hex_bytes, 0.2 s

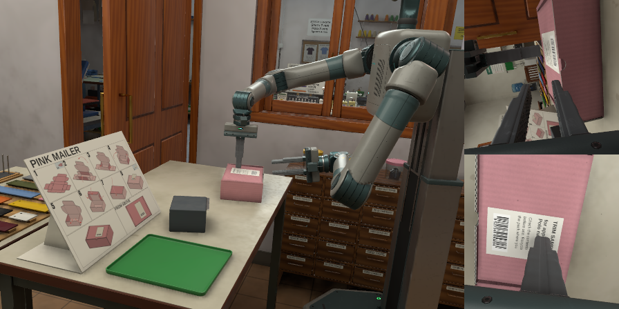R 52 431 1562, 0 100 0, -100 0 10, 0. L 192 417 1503, -98 16 11, 16 99 -2, 31. Base. Camera 535, 1 24 97, 100 -6 0

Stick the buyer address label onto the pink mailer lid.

80776583B800800800FF36827AC7D67F97F77FCBC2800800800
